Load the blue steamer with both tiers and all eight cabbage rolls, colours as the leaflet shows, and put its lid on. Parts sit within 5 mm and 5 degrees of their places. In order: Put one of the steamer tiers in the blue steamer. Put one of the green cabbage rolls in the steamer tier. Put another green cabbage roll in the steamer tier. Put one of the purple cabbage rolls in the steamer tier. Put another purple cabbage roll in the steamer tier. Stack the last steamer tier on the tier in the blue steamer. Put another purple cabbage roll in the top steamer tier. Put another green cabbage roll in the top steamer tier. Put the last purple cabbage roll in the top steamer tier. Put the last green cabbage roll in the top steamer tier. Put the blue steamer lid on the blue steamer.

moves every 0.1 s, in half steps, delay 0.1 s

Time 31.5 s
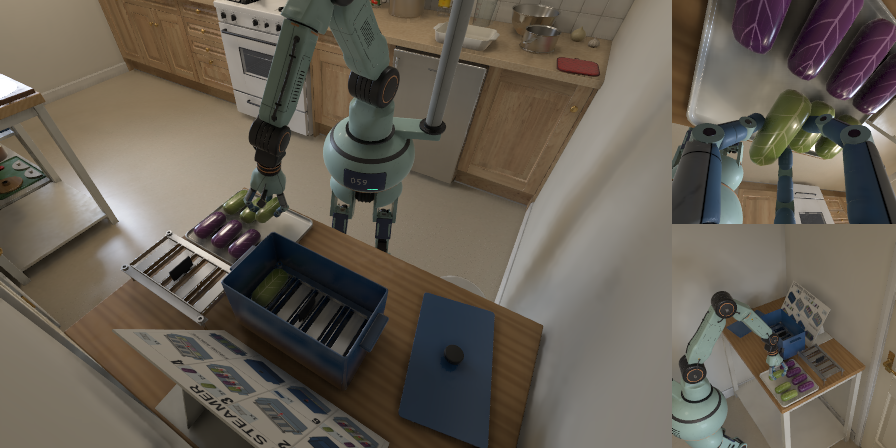C546 R453663425482598509418480554046t500467647i525517645m475517646e500533460

R536422435477456502500
R538428436479448504500
R538434438480442507500
R535438439482440509500
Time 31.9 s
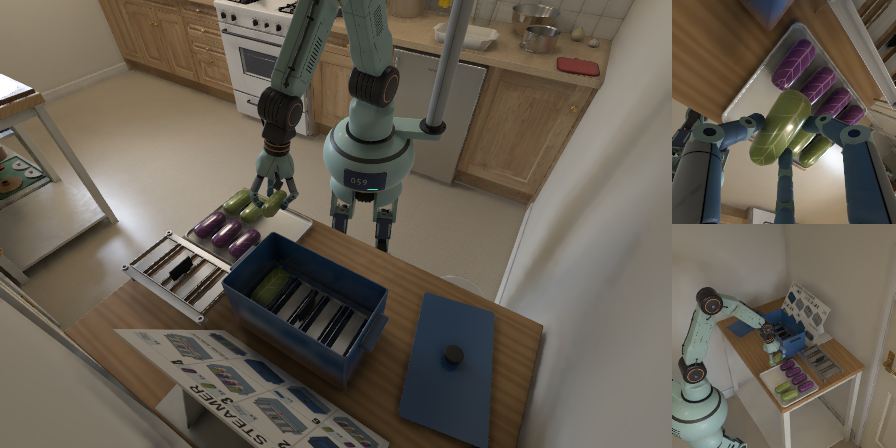C546 R460646412480597489406484529046t500467647i525516645m475517646e511526469

R534446439486438512500
R533458443491438515500
R533470443497438518500
R530478445501438518500
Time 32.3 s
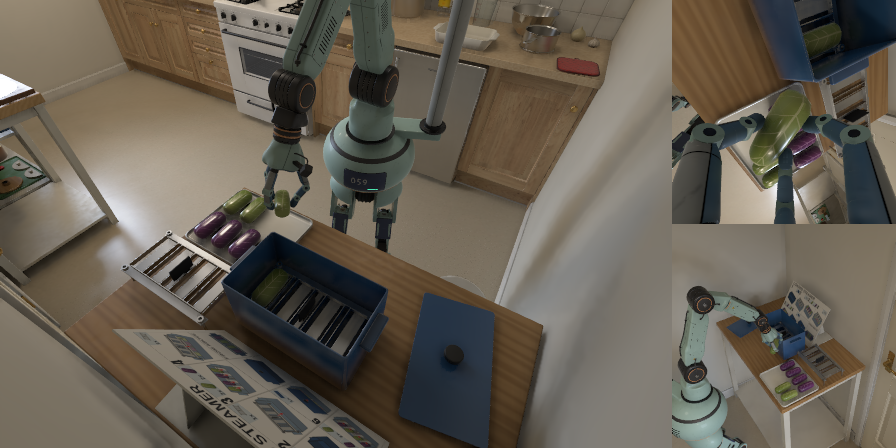C546 R468634399481594470404476487046t500467647i525516645m475516646e516522475

R530484445505438517500
R530488447507438518500
R530490449507440520500
R530492449505440519500
